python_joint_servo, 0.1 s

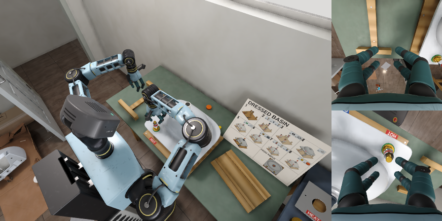R joints 108 -4 -99 89 -72 80 155, 358 115 215, 0 0 -100, -43 90 0, 36, tips 19 -26 131, 19 26 131, -19 26 131, -19 -26 131. L joints 109 79 -97 110 -82 100 -56, 420 366 252, 0 -1 -100, 3 -100 1, 34, tips 18 25 131, 19 -25 131, -19 -25 131, -19 24 131. Torso joints 668. Base. Camera 86 -344 1013, 35 47 -81, 73 -68 -7
right.servo_j([1.888, -0.065, -1.723, 1.560, -1.252, 1.403, 2.699])
right.gripper.move(0.036)
right.move_thumb(0.019, -0.026, 0.131)
right.move_index(0.019, 0.026, 0.131)
right.move_middle(-0.019, 0.026, 0.131)
right.move_ring(-0.019, -0.026, 0.131)
left.servo_j([1.910, 1.372, -1.699, 1.923, -1.435, 1.737, -0.982])
left.gripper.move(0.034)
left.move_thumb(0.018, 0.025, 0.131)
left.move_index(0.019, -0.025, 0.131)
left.move_middle(-0.019, -0.025, 0.131)
left.move_ring(-0.019, 0.024, 0.131)
torso.move(0.668)
base.move(0.000, 0.000, 0.000)

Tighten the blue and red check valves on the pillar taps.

right.servo_j([1.893, 0.023, -1.657, 1.630, -1.253, 1.471, 2.287])
right.gripper.move(0.038)
right.move_thumb(0.019, -0.027, 0.131)
right.move_index(0.019, 0.027, 0.131)
right.move_middle(-0.019, 0.028, 0.131)
right.move_ring(-0.019, -0.027, 0.131)
left.servo_j([1.903, 1.341, -1.691, 1.990, -1.416, 1.721, -0.596])
left.gripper.move(0.038)
left.move_thumb(0.018, 0.027, 0.131)
left.move_index(0.019, -0.027, 0.131)
left.move_middle(-0.019, -0.027, 0.131)
left.move_ring(-0.019, 0.027, 0.131)
